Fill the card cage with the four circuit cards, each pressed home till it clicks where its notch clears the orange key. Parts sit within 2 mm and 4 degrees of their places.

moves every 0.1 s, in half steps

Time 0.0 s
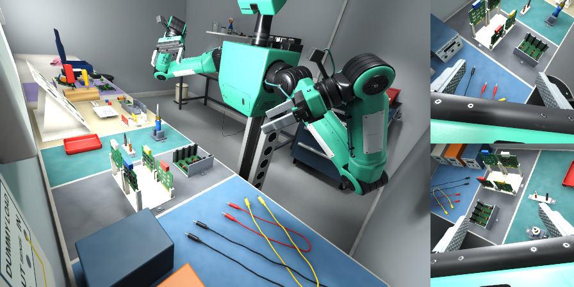C529 R451536470494565424406523527110e423562574 L538546364428565523532502595110e630583372

R501498503 L501498503
R501496503 L501494503
R501486503e500488500 L501486503e500486500
R503474504e502476501 L501472503e500474500
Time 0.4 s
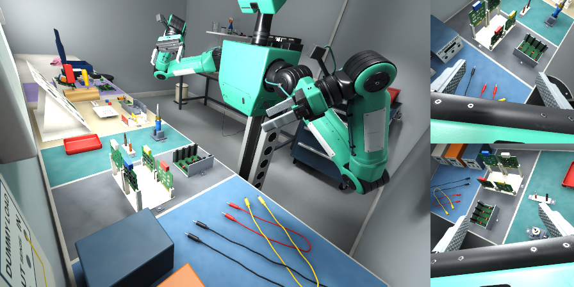C529 R451534470494565424406523527110e423561573 L538543363428565523532502595110e630582371

R503462504e500464500 L503460504e500462500
R503452504e497456496 L503452504e500454496
R501448503e497454494 L501448503e499450493
R502452501e497456496 L502452501e498454495
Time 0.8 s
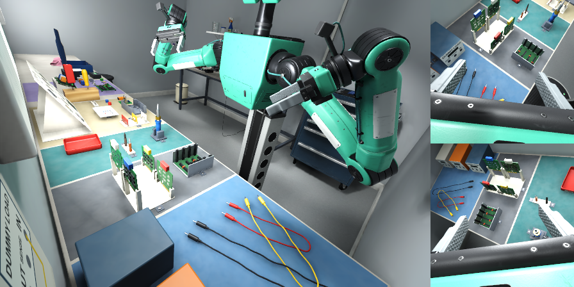C529 R451524471494565424406523527110e423552573 L538533364428565523532502595110e630573371

R502458501e500460500 L502458501e500460500
R501458503e500460500 L501458503e500458500
R500460504e502462501 L500458504e500458500
R501456503e500460500 L501456503e501456498
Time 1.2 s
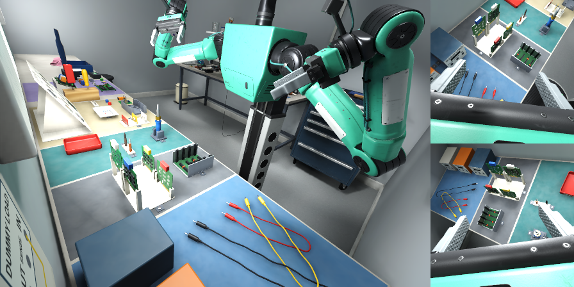C529 R451515470494565424406523527110e423543573 L538524364428565523532502595110e630563371

R501458503e500462500 L501458503e500460500
R501460503e502462501 L501460503e500460500
R503460504e502462501 L503458504e500458500
R503456504e500458500 L503456504e500456500
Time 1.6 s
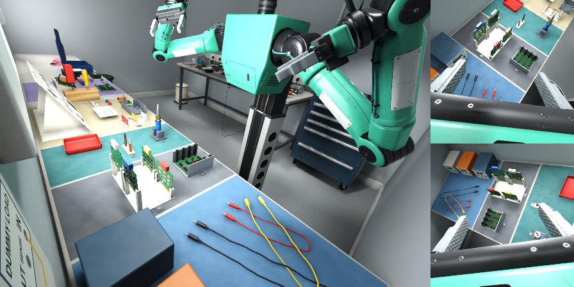C529 R451506470494565424406523527110e423534573 L538515364428565523532502595110e630554371

R501458503e500460500 L501458503e500458500
R501458503e500460500 L501458503e500458500
R501462503e501464503 L501462503e501460503
R503470504e505468507 L501470503e501468507
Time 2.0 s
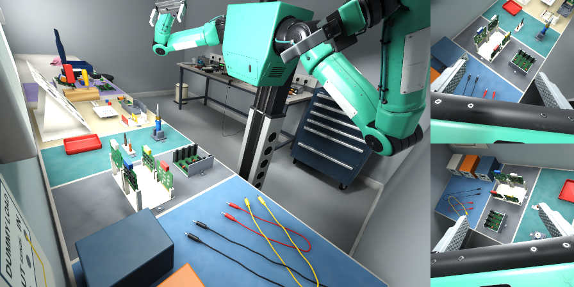C529 R451497470494565424406523527110e423525573 L538507363428565523532502595110e630545371

R503484504e504482505 L503482504e500480504
L503492504
R501498503
hold
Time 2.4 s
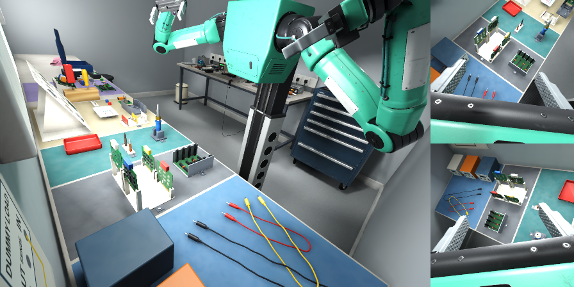C529 R451496470494565424406523527110e423522574 L538506363428565523532502595110e630543372

hold
hold
L489498521508508498500
L473498542520518497500
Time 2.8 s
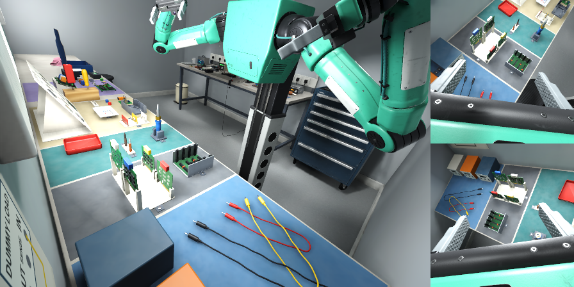C529 R451496471494565424406523527110e423522574 L536506366430565529536497593110e630543371

L454494564530530495500
L441488580536538497500
L431480590538538497500
L425474594535534498500
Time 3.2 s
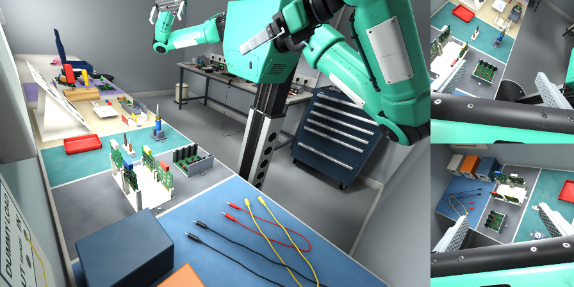C529 R451496470494565424406523527110e423522574 L522503383443555562558474577110e627532362

L430478588525526500500
L438482578517518502500
L452488560508508502500
L464494542502502501500
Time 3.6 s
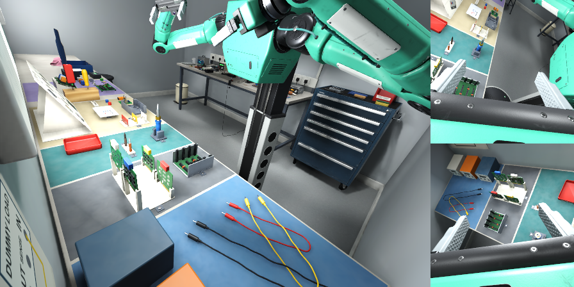C529 R451496471494565424406523527110e423522574 L509501397451548573567466566110e623510352

L469498538e458498482
L460502545496498500500e422566481
L449508557491498500500e392578481
L438514569485494499500e381554481
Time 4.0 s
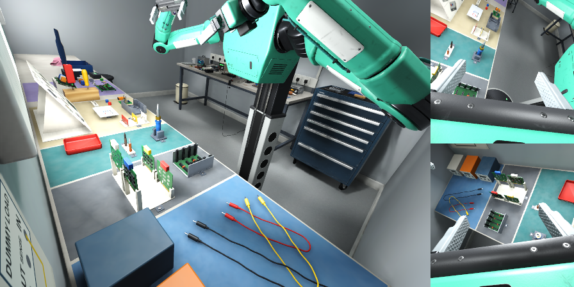C529 R451496470494565424406523527110e423522574 L498502407451551570566469569110e608517348

L431522583477490497500e365534482
L431530590468488496500e345518489
L437538589460484494500e330502500
L445548582449482489500
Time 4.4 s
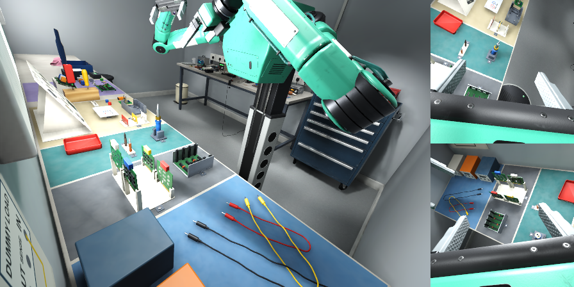C529 R451496471494565424406523527110e423522574 L483510426448570549557485581110e575521345

L454556577440480486500
L468562564433484485500
L485564549429490485500e332430555
L498574521431504486500e387414542
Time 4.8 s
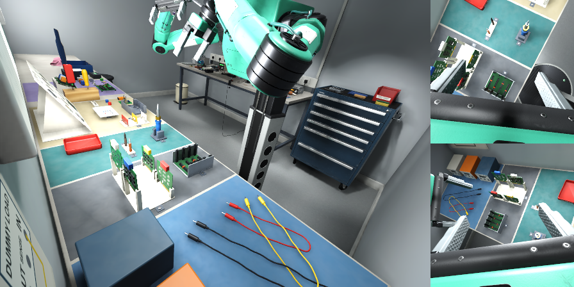C529 R451496471494565424406523527110e423522574 L476524438455589503550522584110e534510353

L502586492436520484500e439418524
L502596462448534486500e493460501
L496602444462546491500e537504477
L490602434473552495500e567526463
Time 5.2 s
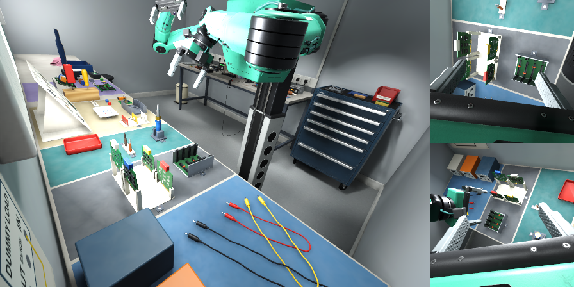C529 R451496471494565424406523526110e424522574 L475546430461590482572543554110e529500354

L488596430481552497500e585540459
L489584435485548499500e584536466
L491572445488542501500e576526473
L493556458491534500500
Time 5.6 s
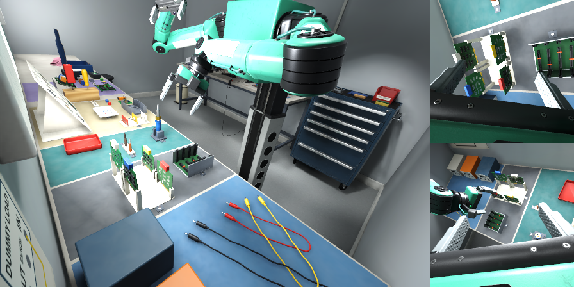C529 R451496471494565424406523527110e423522574 L472564416457589486586546522110e547507347

L496540469494524499500
L498522483497514501500
hold
L502498501
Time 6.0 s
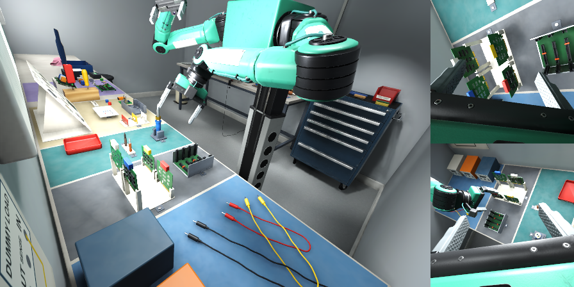C529 R451496471494565424406523527110e423522574 L472568412455589488588546513110e553508346

hold
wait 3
L504496502
hold
hold
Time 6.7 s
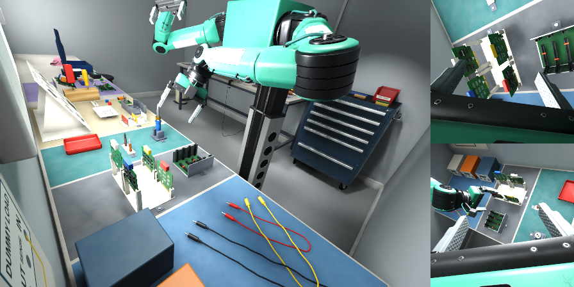C529 R451496471494565424406523526110e423522574 L472568413455589488588546513110e553508346

L501500498500500500460
L501508482504498497460
L501518460511492497460
L503528436527478492460
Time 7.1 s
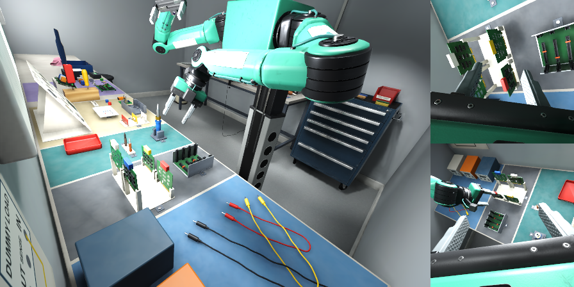C529 R451496471494565424406523526110e423522574 L472571407458590492588543520051e557508345

L503534418543466484472
L502542403551458477500
L501548401552456476500
L502550412544462478500e528508499
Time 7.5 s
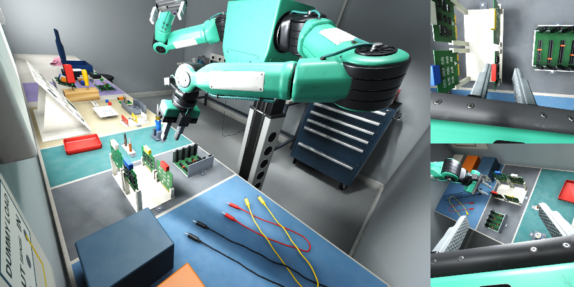C529 R451496471494565424406523527110e423522574 L472581386472595516580514558034e571509343

L500546432530472482500e506508501
L499538454517484489500
L501526473507492495500
L502512488
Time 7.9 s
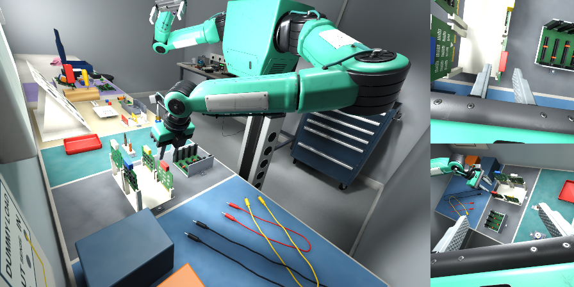C529 R451496471494565424406523527110e423522574 L472589376477594525574501568034e573511343

hold
hold
hold
L500508504
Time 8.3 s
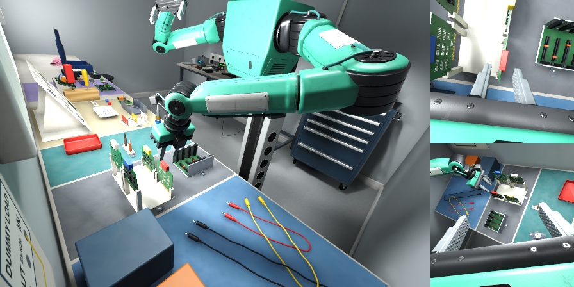C529 R451496471494565424406523527110e423522574 L472589376477594524574501568034e573511343

L498518508
L497528510
L494534511500502500500
L493538512
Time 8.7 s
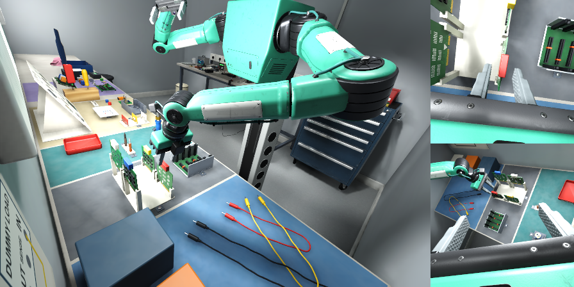C529 R451496471494565424406523527110e423522574 L471596378477594525574501567034e571514344

L494536511
L494530511
L495524509
L497516505
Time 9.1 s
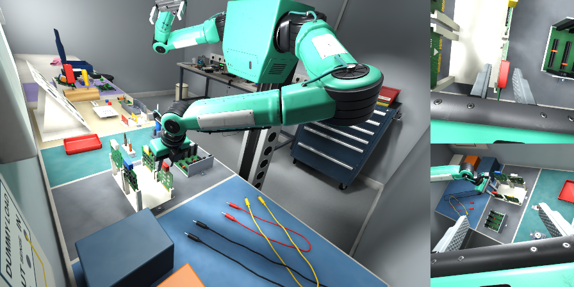C529 R451496471494565424406523527110e423522574 L470603380477594525574501567034e568518345

L500506504
L501500503
hold
L501498503500500500466
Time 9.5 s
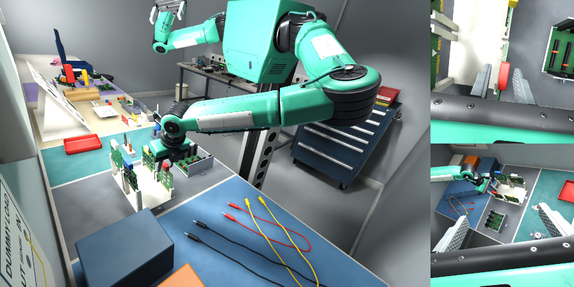C529 R451496471494565424406523527110e423522574 L470604380477594524574501567032e567519345

hold
L502498501
hold
hold
hold
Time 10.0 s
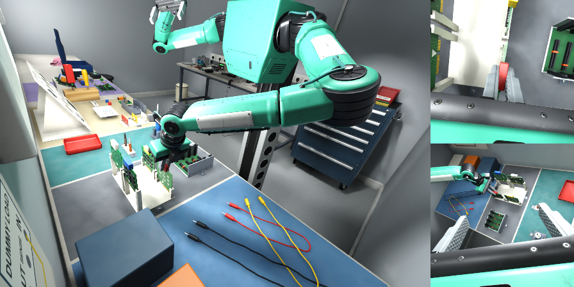C529 R451496471494565424406523527110e423522574 L470604380477594525574501567011e567519345

L502478501
L503454504
L506438510
L512434520
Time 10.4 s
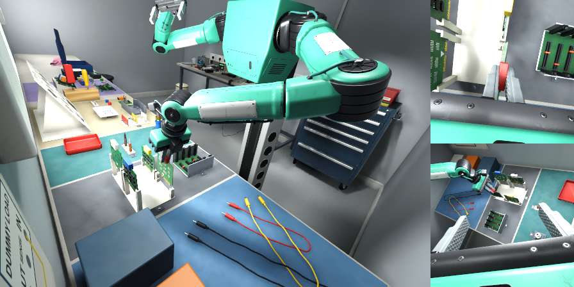C529 R451496471494565424406523526110e423522574 L470594381477594524574501567011e569515344

L528440545e513476493
L544452574e514480494
L558470595e514488496
L563484606e507502499
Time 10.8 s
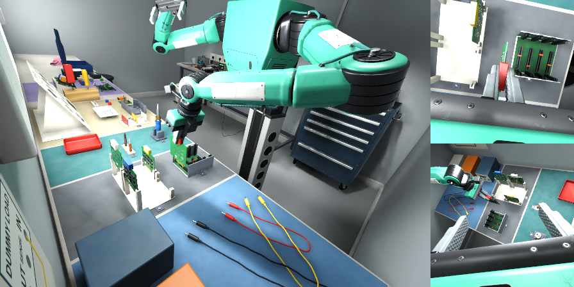C529 R451496471494565424406523526110e423522574 L480585398477594524574501567011e573511343

L564494609
L562504604
L551510586
L538512564
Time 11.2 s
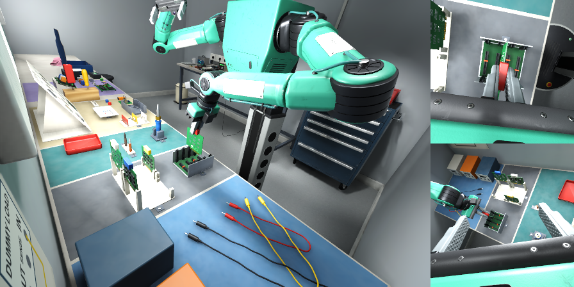C529 R451496471494565424406523527110e423522574 L491586419477594524574501567011e572515344

L523510537
L513508518
L507504508
hold
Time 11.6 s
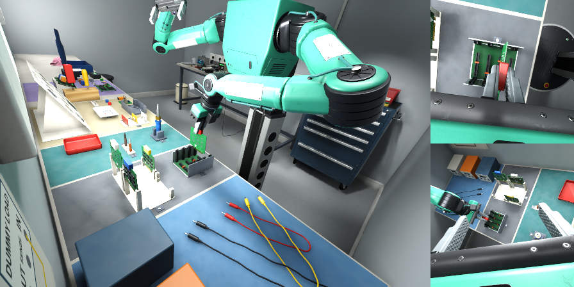C529 R451496471494565424406523527110e423522574 L493588422477594524574501567011e571518345

L503500504
hold
L502498501
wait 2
L500502500
